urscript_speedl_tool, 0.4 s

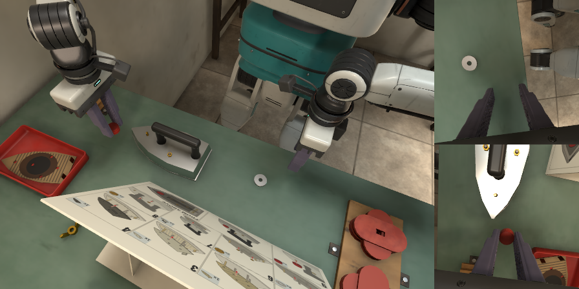R -229 506 352, 0 100 0, -41 0 -91, 26. L 210 527 289, 0 100 0, 41 0 91, 46. Base. Camera 580, 3 86 52, 100 -4 0

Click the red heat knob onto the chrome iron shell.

speedl(in_tool([0.146, -0.065, -0.111, -0.01, 0.00, 0.01]), a=5) # right
rq_move(255) # right
speedl(in_tool([0.000, 0.000, 0.000, 0.00, 0.00, 0.00]), a=5) # left
rq_move(164) # left
set_base([0.000, 0.000, 0.000])
